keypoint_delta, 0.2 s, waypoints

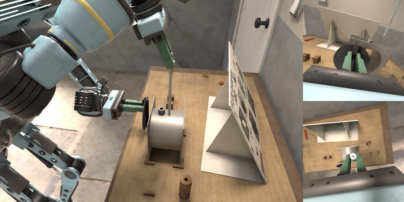R 41 265 531, 38 92 -4, -8 0 -100, 17. L -38 507 663, 99 0 -16, -16 0 -99, 13. Base. Camera 637, -1 59 81, 100 1 0

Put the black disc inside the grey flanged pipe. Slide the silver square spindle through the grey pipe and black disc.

R487503546499500484501500516 L492508460503500512498500486 B500500500
